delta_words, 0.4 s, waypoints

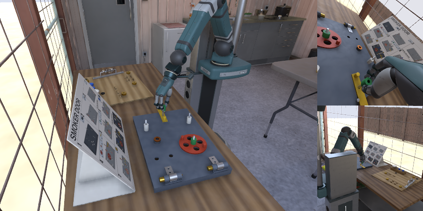R 30 495 779, 0 100 0, -67 0 -74, 15, tips 15 31 124, 24 61 125, 6 60 125. Base. Camera 581, 1 53 85, 100 -1 0

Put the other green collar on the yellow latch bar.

R right 1 down 14 away 1 cw 1 close 13t501509497i499493497m500496499 B500500500
